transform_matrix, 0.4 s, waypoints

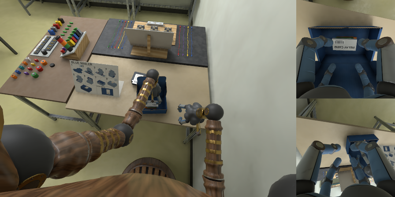R 497 -167 267, 31 28 -91, 47 78 40, 48, tips 0 -33 178, 33 0 179, 0 34 179, -34 0 179. L 660 73 142, 0 0 -100, -82 57 1, 104, tips 0 62 179, 62 0 178, 0 -62 179, -62 0 179. Base. Camera 102 9 1111, 49 8 -87, 16 -99 0
right matrix: -0.827 0.471 0.308 0.497 0.552 0.784 0.282 -0.167 -0.109 0.404 -0.908 0.267; gripper: 0.048; thumb: 0.000 -0.033 0.178; index: 0.033 0.000 0.179; middle: 0.000 0.034 0.179; ring: -0.034 0.000 0.179
left matrix: -0.572 -0.820 -0.003 0.660 -0.820 0.572 0.004 0.073 -0.001 0.005 -1.000 0.142; gripper: 0.104; thumb: 0.000 0.062 0.179; index: 0.062 0.000 0.178; middle: 0.000 -0.062 0.179; ring: -0.062 0.000 0.179
base: 0.000 0.000 0.000

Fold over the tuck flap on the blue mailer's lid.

right matrix: -0.827 0.471 0.309 0.496 0.552 0.785 0.282 -0.167 -0.110 0.403 -0.908 0.268; thumb: 0.000 -0.034 0.178; ring: -0.034 0.001 0.179
left matrix: -0.531 -0.840 0.114 0.587 -0.846 0.532 -0.028 0.096 -0.038 -0.111 -0.993 0.147; gripper: 0.079; thumb: 0.000 0.051 0.179; index: 0.047 0.000 0.178; middle: 0.000 -0.047 0.179; ring: -0.047 0.000 0.179
